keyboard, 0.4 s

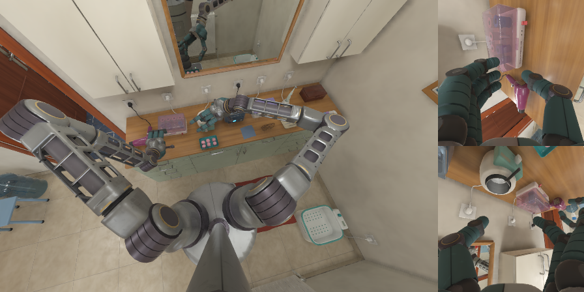R -80 870 683, -58 71 41, -57 0 -82, 120, tips 0 -75 232, 37 164 207, 0 73 234, -37 161 209. L -442 1002 526, -12 61 78, 9 79 -61, 55, tips 0 43 232, 37 -41 235, 0 -40 234, -37 -41 235. Camera 1165, 0 91 42, 100 0 0

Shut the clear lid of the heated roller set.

R> a1 L> a28 r33 s26 z31 thumb 0 15 0 index 0 -15 0 middle 0 -15 0 ring 0 -15 0
